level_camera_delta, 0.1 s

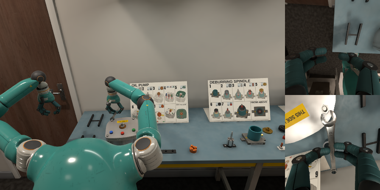R -225 689 1078, 0 100 2, -96 0 27, 7, tips 0 -14 130, 12 11 131, -12 11 131. L -569 577 926, 1 100 1, 100 -1 -4, 26, tips 0 22 129, 12 -21 130, -12 -21 131. Base. Camera 828, -3 46 89, 100 6 0

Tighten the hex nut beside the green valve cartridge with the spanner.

R502482504500500500493t500509493i500493496m500493496 L500500500t500500500i500501500m500500500 B500500500
